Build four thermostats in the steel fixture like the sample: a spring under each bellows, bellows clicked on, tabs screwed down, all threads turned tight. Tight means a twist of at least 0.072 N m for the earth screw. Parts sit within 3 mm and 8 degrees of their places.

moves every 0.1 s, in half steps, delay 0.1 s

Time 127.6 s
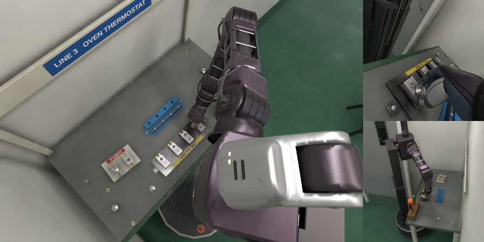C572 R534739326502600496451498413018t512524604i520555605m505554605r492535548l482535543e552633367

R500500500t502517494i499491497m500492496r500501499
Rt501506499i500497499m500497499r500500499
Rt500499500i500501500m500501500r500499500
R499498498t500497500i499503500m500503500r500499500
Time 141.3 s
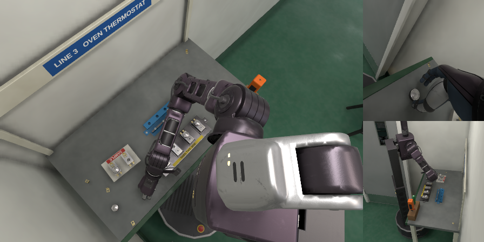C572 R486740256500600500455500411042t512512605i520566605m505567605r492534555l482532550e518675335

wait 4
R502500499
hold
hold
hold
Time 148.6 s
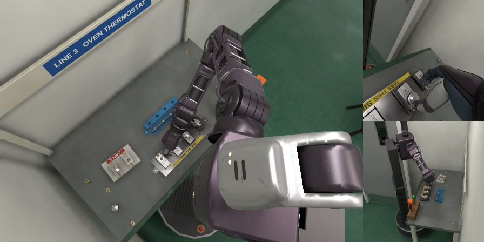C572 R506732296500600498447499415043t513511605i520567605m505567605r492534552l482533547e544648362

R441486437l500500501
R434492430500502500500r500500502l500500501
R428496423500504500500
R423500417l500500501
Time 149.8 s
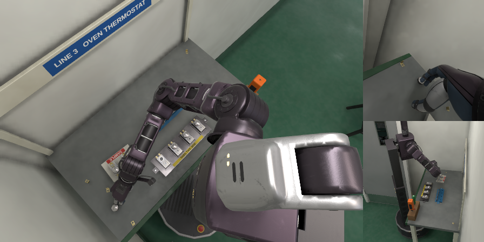C572 R460733248500600500442500418042t513512605i520567605m505566605r492534555l481534549e504672328

R448528441
R465528459500502500500
R481524478
R493518490
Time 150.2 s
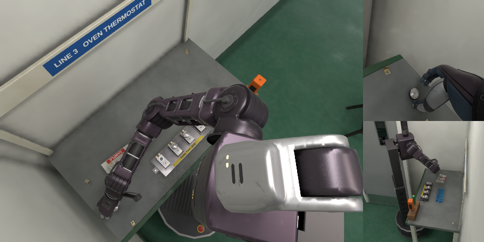C572 R450738238501600500441500420042t513512605i520567605m505566605r492534555l481534549e495674312

R498512496
R499508498
hold
R502502499
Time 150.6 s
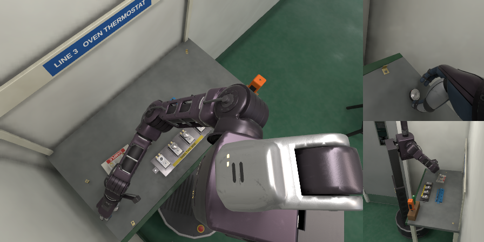C572 R449741237500600500440500420042t513512605i520567605m505566605r492534555l481534549e495675309

R502502499
hold
hold
hold
R500512500501500502500
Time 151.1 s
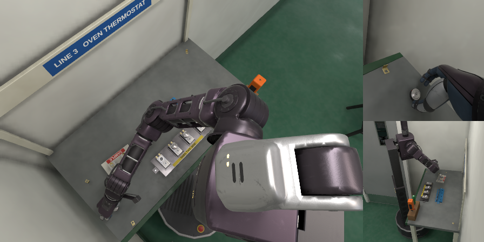C572 R449741237500600500440500420042t513512605i520567605m505566605r492534555l481534549e495675309

R498526501
R500528500
R502520499
R502512499
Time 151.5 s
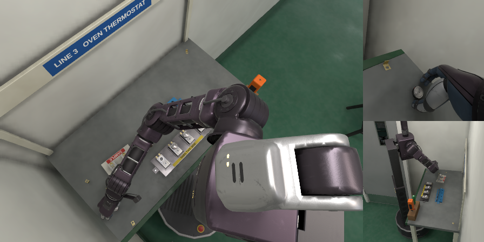C572 R449745237500600500440500420042t513512605i520567605m505566605r492534555l481534549e496676308

R500508500
hold
R501502497
hold
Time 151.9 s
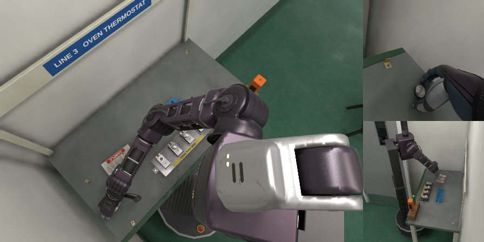C572 R449747237500600500440500420042t513512605i520567605m505566605r492534555l481534549e496676307

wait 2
Rt500505500i499495500m500496500l501499501
hold
Rt500505500i500495500m500495500
Rt500505500i500495500m500496500
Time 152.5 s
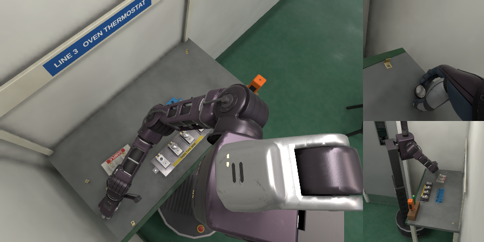C572 R449747237500600500440500420036t513515605i520564605m505564605r492534556l482533550e496676307

Rt500504500i500495500m500496500
Rt500504500i500495500m500496500
Rt500505500i500495500m500496500
Rt500505500i500495500m500496500
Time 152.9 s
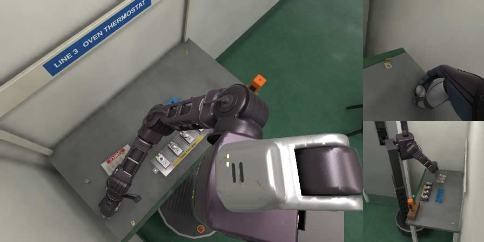C572 R449747237500600500440500420026t513520605i520558605m505559605r492534556l482533550e496676307

Rt500505500i500495500m500496500
Rt500500499i500500499m500498501
Rt501510498i499496499m500497499r500500499l500500499
Rt502519494i499492497m500493497r500500497l500500498
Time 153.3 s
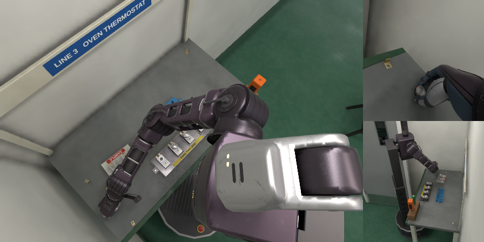C572 R449747237500600500440500420022t512521605i520555606m505556606r492534556l482533550e496676307

Rt503526491i498488496m499490495
Rt502523491i498487496l501500498
R504488505t502523491i498487496m500489495r500500498l501501498
R512470512r500500498
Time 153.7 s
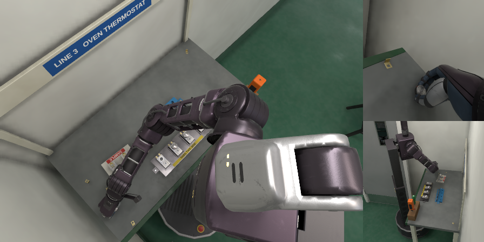C572 R449747237500600500440500420018t513524604i520555605m504555605r492534553l482533548e496676307

R530456530500498500500r500500498l500500498
R552450555500496500500
R571454575500496500500r500500498l500500498
R582462585500496500500
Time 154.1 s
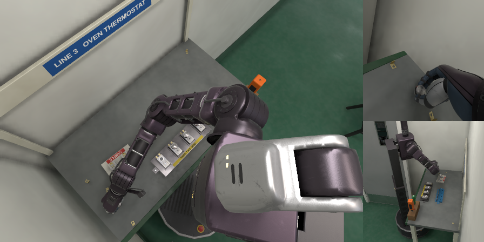C572 R454739243499600500441500419018t513524604i520555605m506555605r492534551l482533546e500675318

R587470590499496498500
R589476590499494498500r500501498l500501499e565464600
R587480590e566456593
R587484590501494497500
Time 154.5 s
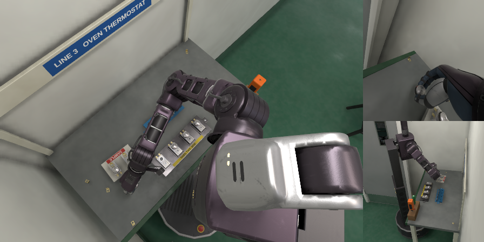C572 R471732261499600500444499417018t513524604i520555605m506555605r492534549l482534544e513671338

R585492586
R581500581502496499500r500501499l500501499
R563510563500496500500
R542518542
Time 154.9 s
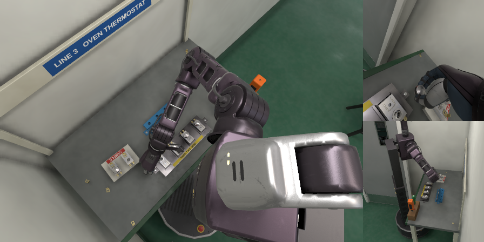C572 R488730279500600500446500416018t513524604i520555605m506555605r492535548l482535544e528661353

R522524523
R509522509
R501516502
R499508498
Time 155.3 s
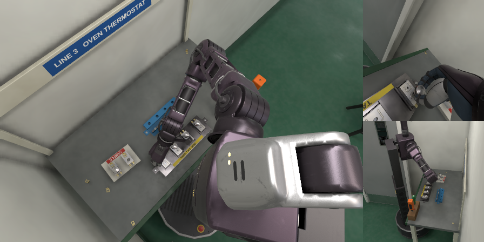C572 R495734285500600500447500415018t513524604i520555605m506555605r492535547l482535543e533658356

R499504498
hold
R499502498
hold
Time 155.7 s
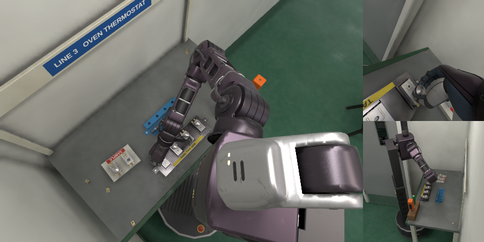C572 R495735285500600500447500415018t513524604i520555605m506555605r492535547l482535543e533658356

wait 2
R503504501499498498500
R504508503
R502512504499500498500
R500514500
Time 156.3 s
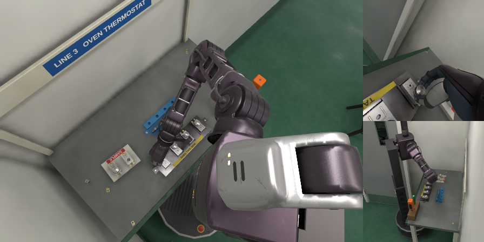C572 R495736286500600499448500415018t513524604i520555605m506555605r492535547l482535543e533658356

R499512498
R501508497
hold
R500502500
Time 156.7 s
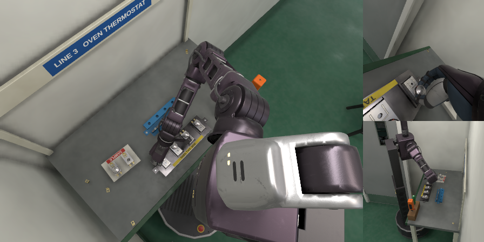C572 R495739286501600499448500415018t513524604i520555605m506555605r492535547l482535543e533659355

hold
Rt504522492m499488495r499501500
hold
Rt502512497i499493498m499494498
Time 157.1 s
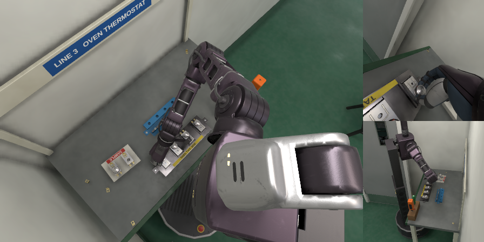C572 R495739286501600499448500415018t512525604i520555605m506556605r492536547l482535543e533659355

R502500499t499500500i500499500m501500500r501499500
R502498499t499498500i500502500m501502500
Rt499496500i500504500m501504500
R499492498t500489500i500510500m500510500r500500501l500500501
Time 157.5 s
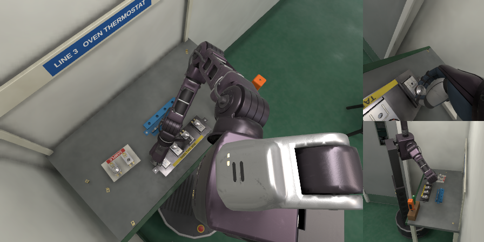C572 R495739286501600499448500415022t512523604i521556606m506557605r492535547l482535543e533659356

R499480498t500489500i499512500m499512500r500499502l500500503
R498470496t501492500i499507500m499508500r499499505l500499503
R499468498m499502500r500499504l501498505
R501474497m500498500
